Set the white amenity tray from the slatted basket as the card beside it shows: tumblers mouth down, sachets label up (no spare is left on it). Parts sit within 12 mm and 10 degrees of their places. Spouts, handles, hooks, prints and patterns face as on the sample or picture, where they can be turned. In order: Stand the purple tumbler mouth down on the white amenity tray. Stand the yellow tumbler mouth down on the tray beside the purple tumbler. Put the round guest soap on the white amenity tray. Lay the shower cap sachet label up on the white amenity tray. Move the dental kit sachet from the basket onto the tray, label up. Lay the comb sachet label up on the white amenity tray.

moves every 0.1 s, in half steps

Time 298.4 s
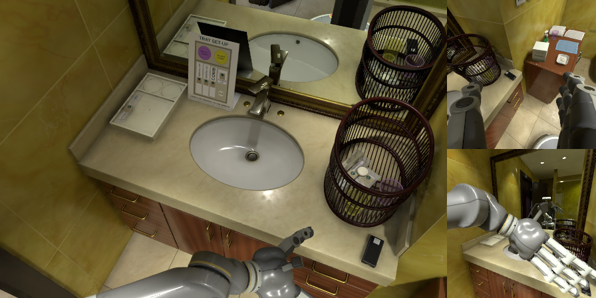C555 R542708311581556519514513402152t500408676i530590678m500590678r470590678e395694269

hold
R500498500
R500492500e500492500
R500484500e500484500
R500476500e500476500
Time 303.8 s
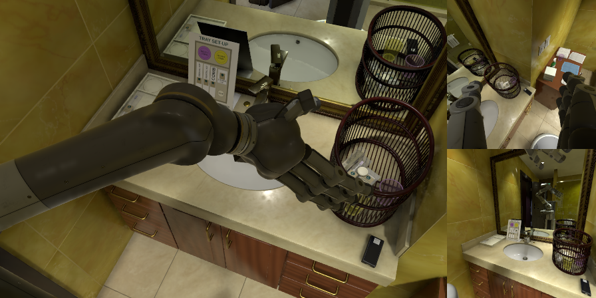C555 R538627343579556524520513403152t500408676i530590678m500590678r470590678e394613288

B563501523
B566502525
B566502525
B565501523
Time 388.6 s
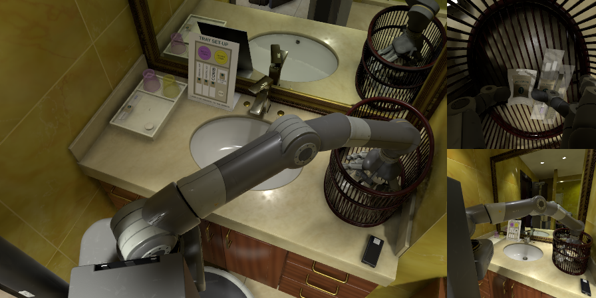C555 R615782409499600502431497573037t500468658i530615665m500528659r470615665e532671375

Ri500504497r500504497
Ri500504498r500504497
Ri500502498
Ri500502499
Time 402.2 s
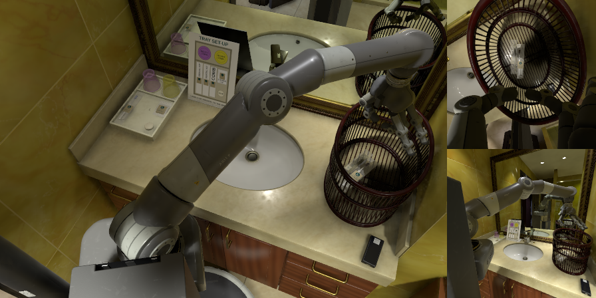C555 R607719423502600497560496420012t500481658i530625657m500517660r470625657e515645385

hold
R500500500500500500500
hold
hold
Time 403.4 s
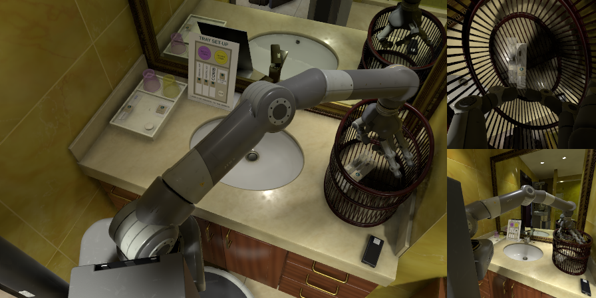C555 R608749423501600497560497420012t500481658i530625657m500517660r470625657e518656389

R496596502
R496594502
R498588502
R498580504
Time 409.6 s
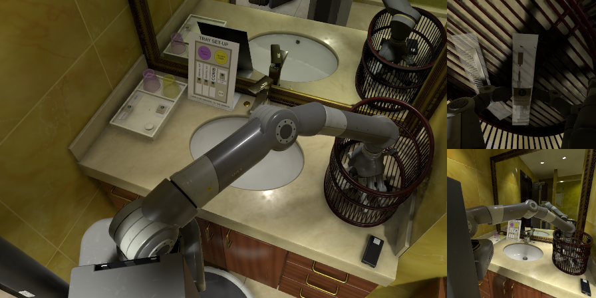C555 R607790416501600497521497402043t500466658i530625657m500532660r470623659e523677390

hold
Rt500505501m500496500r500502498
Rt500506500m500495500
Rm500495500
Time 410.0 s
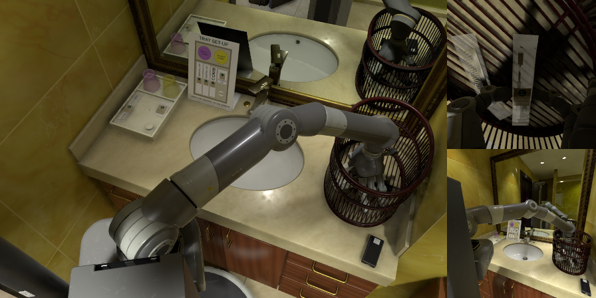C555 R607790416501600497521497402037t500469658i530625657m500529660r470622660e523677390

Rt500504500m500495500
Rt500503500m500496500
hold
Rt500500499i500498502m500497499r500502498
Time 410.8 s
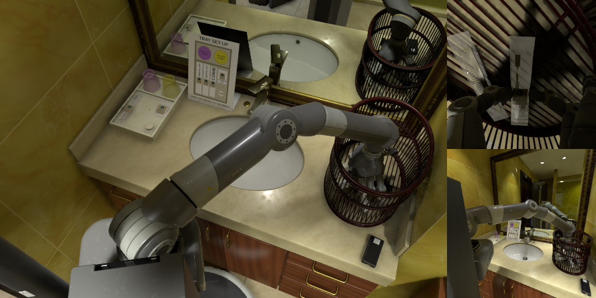C555 R607790416501600497521497402027t500473658i530618663m500523659r470618663e523677390

R498494500t500502499i500492505r500494504
R498488500i500493505m500497499
R500478500t500502500i500497502m500498500r500495503
R500472500i500501499m500499500r500498501
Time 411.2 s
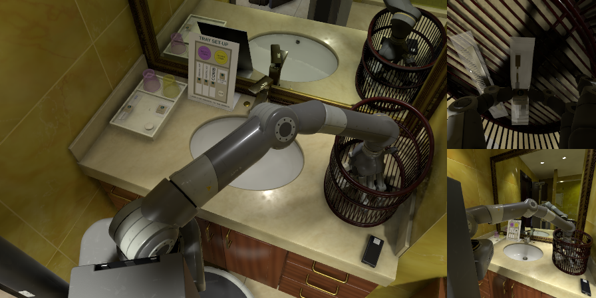C555 R607787416501600497521497402024t500473657i530610668m500521659r470612666e522675391

R500470500i500504497r500501499
R500474500i500506496r500504497
R500484500i500506496r500506496
Ri500505496r500506496
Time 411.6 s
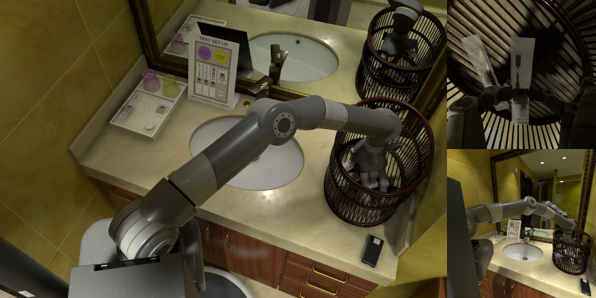C555 R607782416501600497521497402024t500474658i530615664m500521660r470615665e521671391

Ri500504497m500499500
Ri500504497r500503498
Rr500502498
Ri500502499r500502498
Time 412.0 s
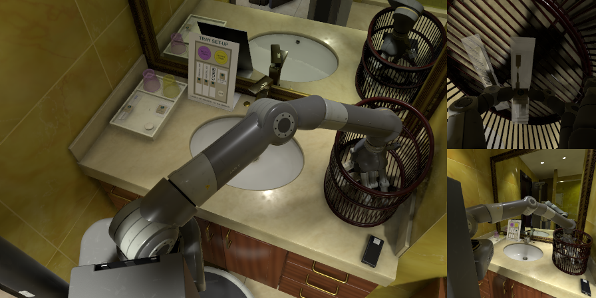C555 R607782416501600497521497402025t500474658i530620661m500522660r470620661e521671391

Ri500501499
Rr500502499
Ri500501499
hold
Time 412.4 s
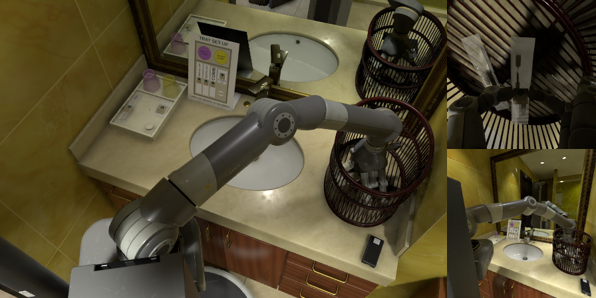C555 R607782416501600497521497402025t500474658i530617663m500522660r470622659e521671391

Rr500501499
hold
hold
hold
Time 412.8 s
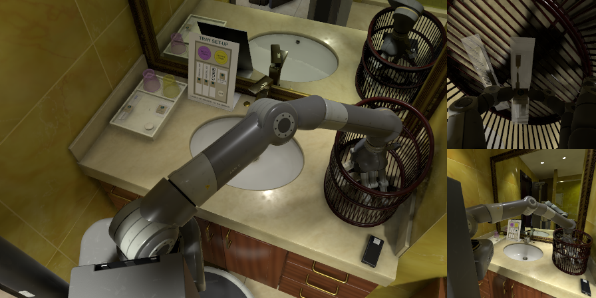C555 R607782416501600497521497402025t500474658i530621661m500522660r470621660e521671391

hold
R502474504
R505446508
R505418512
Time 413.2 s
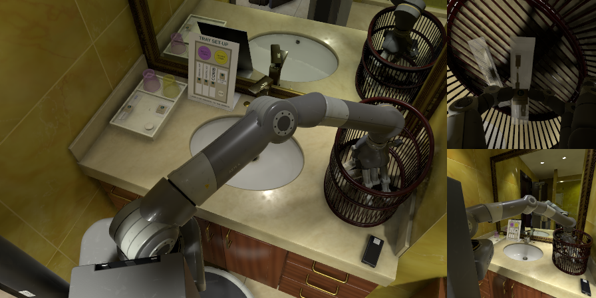C555 R608776417501600498521497402025t500474658i530621661m500522660r470621660e521668391

R507404512
R509392513
R507388512
R503390508
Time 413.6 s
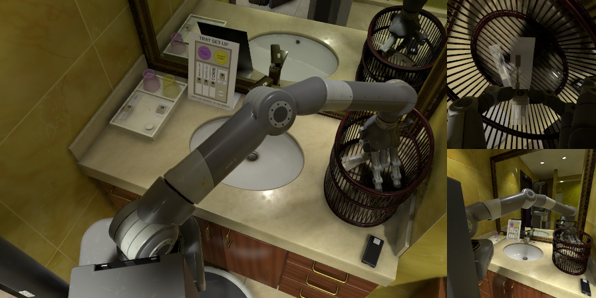C555 R610754420501600498521497402024t500474658i530621661m500522660r470621660e519659389

R500390506
R496390506500498500500
R489392511500498496500
R465408519497496488500
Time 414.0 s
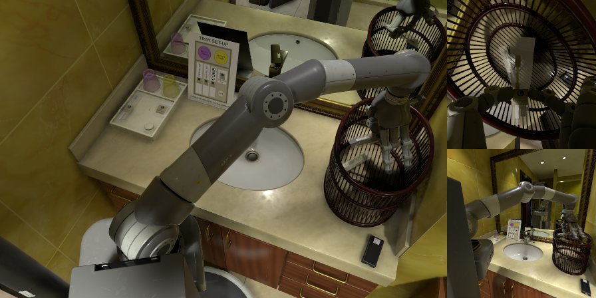C555 R609729422503600498522497403024t500474658i530621661m500522660r470621660e515648388

R442428524495494480500
R424456531494492476500
R418482532494490472500e379418523
R416498532494490472500e381430517
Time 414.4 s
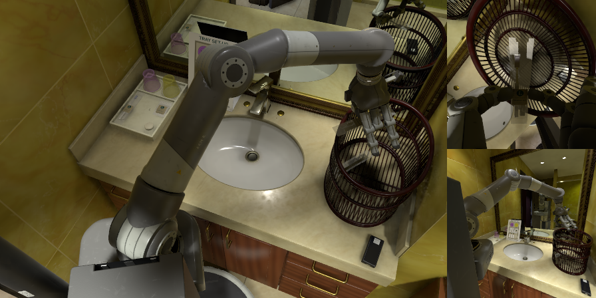C555 R594719428520598496527490404024t500474658i530621661m500522660r470621660e492629393

R412502532494490470500e381448517
R410504534494490470500
R412506534494490470500
R416506532494492472500
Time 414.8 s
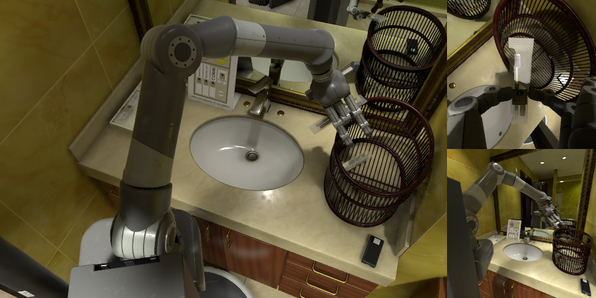C555 R576719435542591495531480407024t500474658i530621661m500522660r470621660e466620396

R416508532494492474500
R414508532494490474500
R412510534494490474500
R404512537496490476500
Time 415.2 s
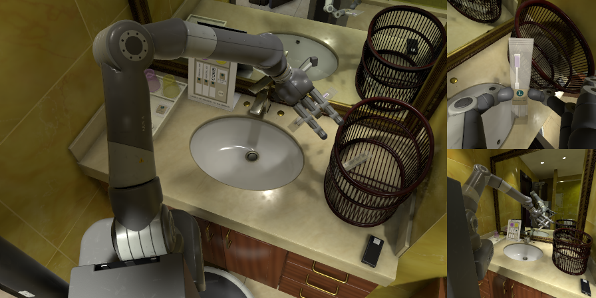C555 R557721442559581495533471410024t500474658i530621661m500522660r470621660e441621399

R399514539498488476500
R395516540498486478500
R395518540501486482500
R397520539501486486500
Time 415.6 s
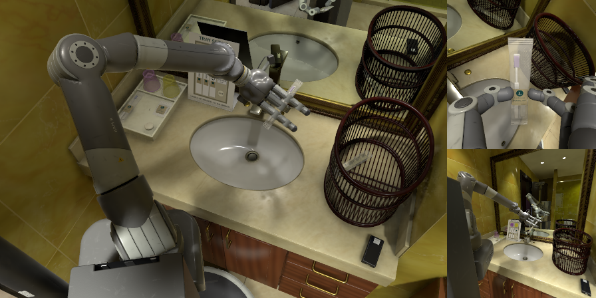C555 R538723450570571501536465413024t500474658i530621661m500522660r470621660e413630399

R398520537501486490500
R398522537504486494500e426526471
R400524537506486496500
R401524539506486500500
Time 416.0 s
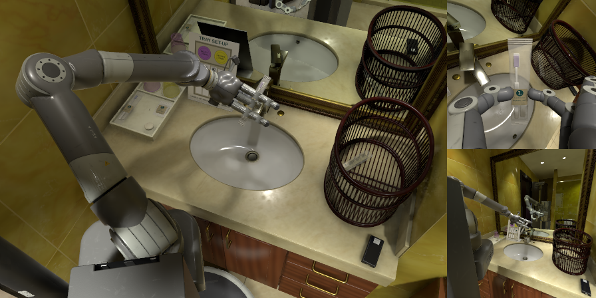C555 R512728460575565512544465417024t500474658i530621661m500522660r470621660e395637393

R399524539504484502500
R398524537504484502500
R400526537504484504500
R403526539504484506500
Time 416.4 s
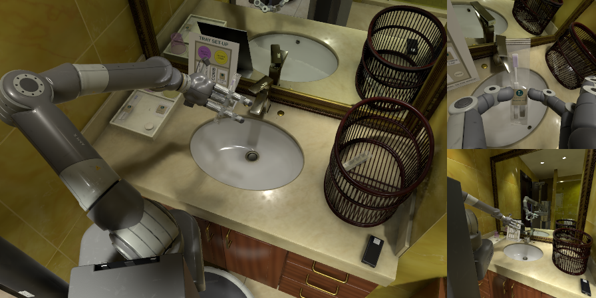C555 R490734468572566523554469422024t500474658i530621661m500522660r470621660e385642386

R403526539503486508500
R402528537501486508500e487498483
R403528539499486510500e497492490
R403530539495486514500e504490498
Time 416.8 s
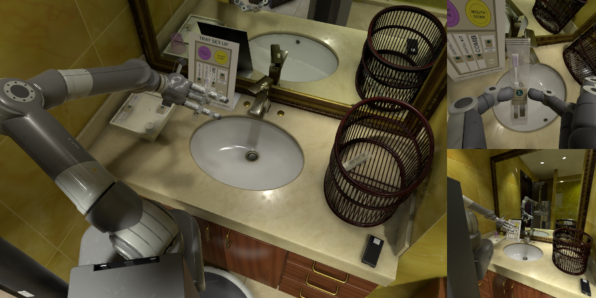C555 R468740477565569531563473427024t500474658i530621661m500522660r470621660e381642382

R405532539493486517500e510490505
R405532539491486517500e519486511
R405532539489486519500e528486520
R407534539486488523500
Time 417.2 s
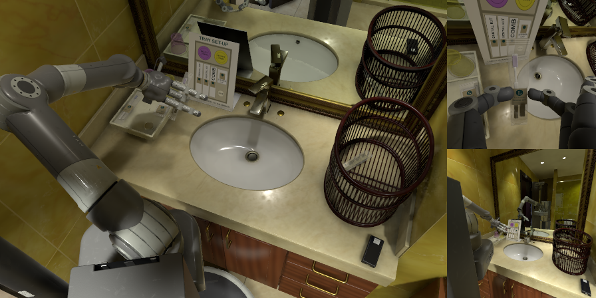C555 R446748486553579532573476436024t500474658i530621661m500522660r470621660e384641384

R409536539484488525500
R409536541484488525500
R409538541482488525500
R409538541482488527500
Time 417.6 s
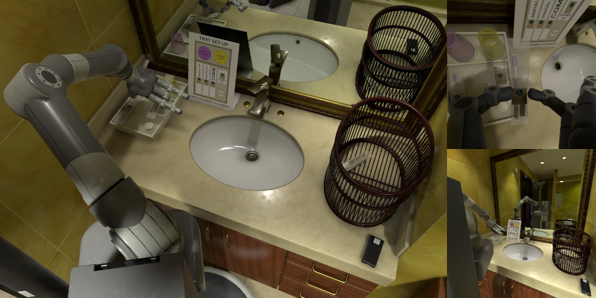C555 R425756494536590525582482445024t500474658i530621661m500522660r470621660e392642393

R409540541482488527500
R409540541482488527500
R411542540482488527500
R426552533486490523500
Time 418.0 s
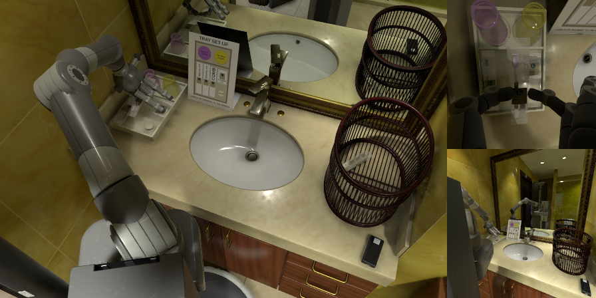C555 R404765503516598514589492455024t500474658i530621661m500522660r470621660e400653405

R446564526489492519500
R469574514493494513500
R490576505
R502564500
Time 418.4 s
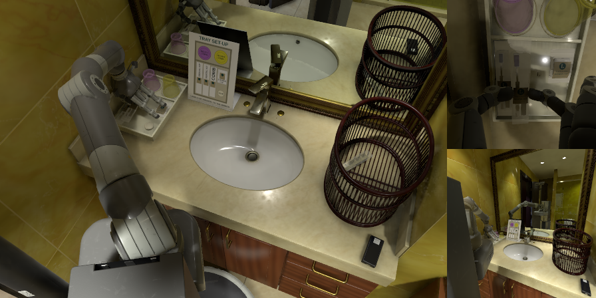C555 R396780506507599508591497459024t500474658i530621661m500522660r470621660e404668413

R502542500
R502522500
hold
hold
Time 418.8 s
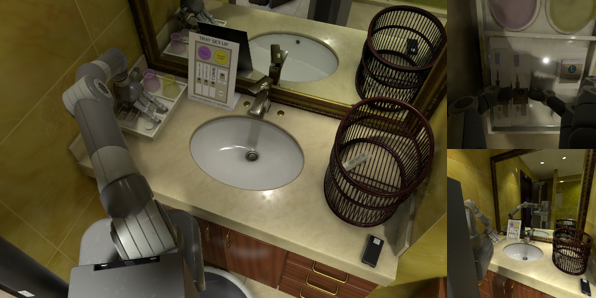C555 R396786506507599508591497459025t500474658i530621661m500522660r470621660e404672413

hold
hold
hold
hold
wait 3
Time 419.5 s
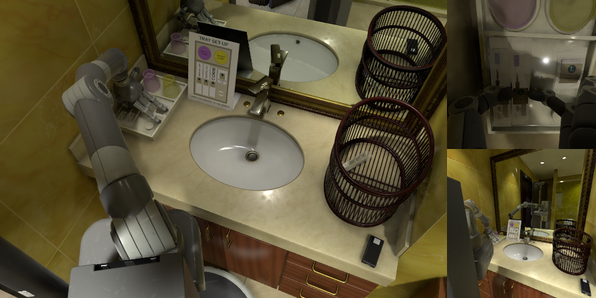C555 R396786506507599508591497459025t500474658i530621661m500522660r470621660e404672413

hold
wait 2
R500498500i500503497r500502498
R500494500t500499500i500504497m500501500
R502490500t500495500i500504496m500506500
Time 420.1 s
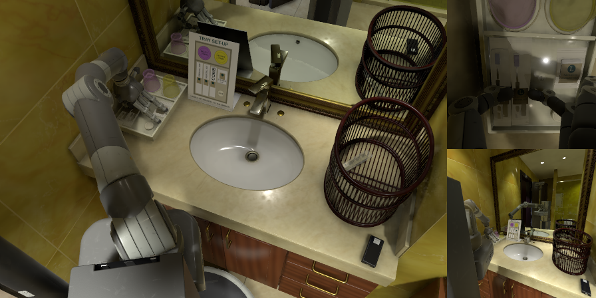C555 R396785506507599508591497459025t500474658i530621660m500522660r470620661e404671413

R500486500t500493500m500509500r500505496
R500478500
R500468500
R500458500
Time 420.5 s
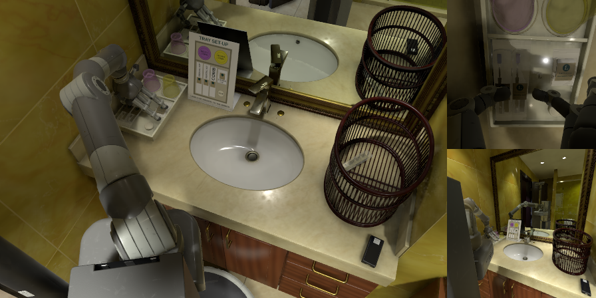C555 R396781506507599508591497459039t500468658i530625657m500530660r470624658e404668413

R500452500
R500460500
R500470500
R500486500
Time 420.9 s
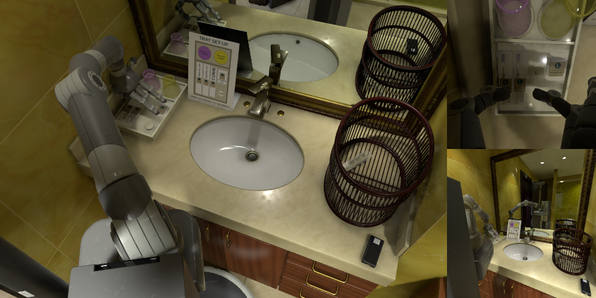C555 R396773506507599509591497459040t500467658i530625657m500531660r470625657e404662411

hold
hold
R519490487504502494500t500497500m500503500
R540480471507504489500t500493506m500511511
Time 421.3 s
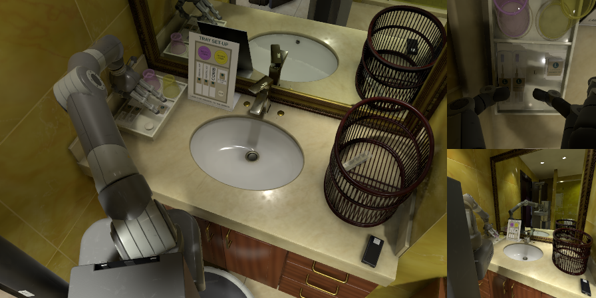C555 R398771505509599509591496458041t500467658i530625657m500531660r470625657e403660410

R557468456511504483500t500486516m500519518
R570462447512506477500t500476517m500519514
R576460442514506475500t500472512m500523507
R580460442514506475500m500518502
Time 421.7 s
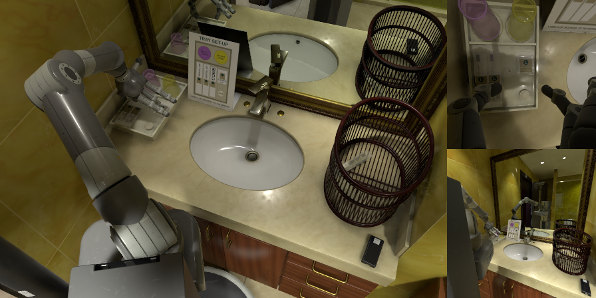C555 R413763495523596518588488454088t500444676i530625657m500555678r470625657e396645398

R582460442514508475500t500488500
R582460440514508473500t500495499
R580460440514508473500t500498499
R580460442512508475500
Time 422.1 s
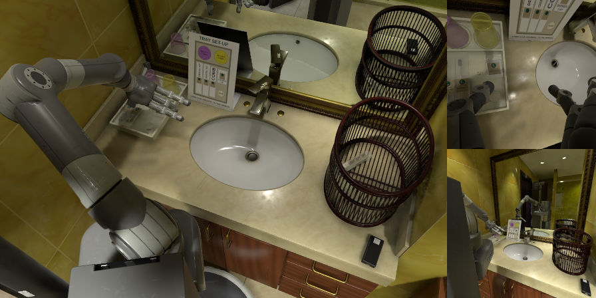C555 R431754482540587527582478448112t500432676i530625657m500567678r470625657e387636384

R584460446510508475500
R586462448510508477500
R586464448509508479500
R589464450507508479500
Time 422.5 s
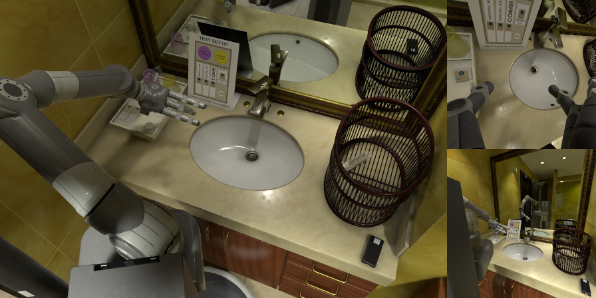C555 R450746470555578531575470441113t500431676i530625657m500567678r470625657e381635374

R591466451503508482500e487502481
R591468453501510484500e495498492
R593468455499510488500e502498502
R593470457497510490500e509496507
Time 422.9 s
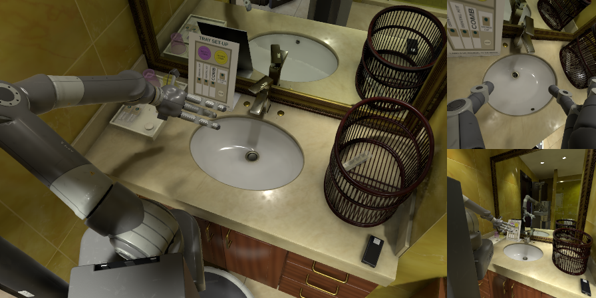C555 R470738459565571528568463436113t500431676i530625657m500567678r470625657e380633372

R595472459495512490500e519492517
R596472463493512492500e528486524
R598472463492510495500
R598472463490510497500
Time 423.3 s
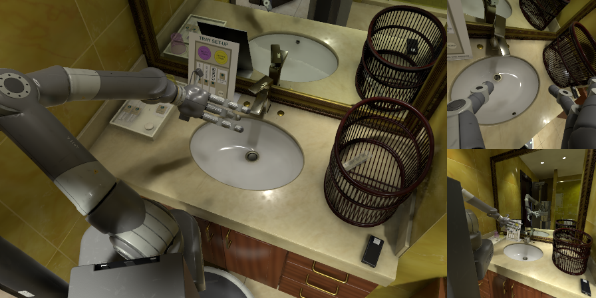C555 R491732451570569520561457433113t500431676i530625657m500567678r470625657e386630377

R598474465490512497500
R600474465492512499500
R600474467492512501500
R600476467492510503500
